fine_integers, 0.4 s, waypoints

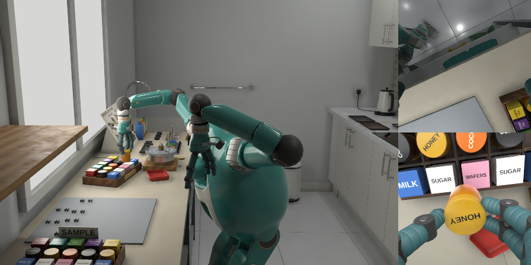R 371 -477 152, -1 2 -100, -62 -78 -1, 36, tips 0 -28 145, 12 25 147, -12 26 147. L 267 359 272, -1 0 -100, 76 65 0, 126, tips 0 75 145, 12 -74 147, -12 -74 147. Base. Camera 697 1594 722, -32 -92 -23, -95 33 0
37103,-47665,15236,-29525,10294,198,3631,0,-2795,14547,1152,2497,14657,-1152,2594,14681,26727,35942,27216,-13082,-28509,34,12610,0,7514,14544,1152,-7404,14656,-1151,-7404,14655,0,0,0

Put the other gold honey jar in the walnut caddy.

36294,-63306,13662,-26501,16699,100,2184,0,-1164,14057,1151,1375,14365,-1152,1215,14292,26707,35960,27251,-13080,-28505,21,12610,0,7514,14544,1152,-7404,14656,-1152,-7404,14655,4,-3,-3
